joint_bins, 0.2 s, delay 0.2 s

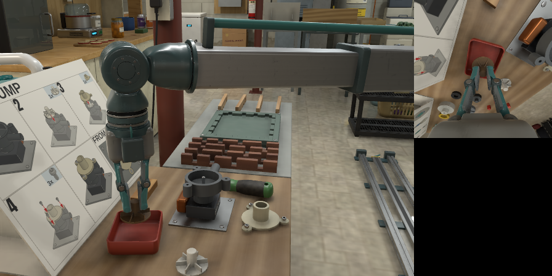R joints -29 93 272 272 0 -94 -91, 922 494 78, 0 0 -100, -86 -50 0, 14. Torso joints 514. Base. Camera 678 1035 407, 20 -92 -35, -98 -21 0

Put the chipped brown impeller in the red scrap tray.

128 126 128 128 128 130 128 0 128 128 128 128
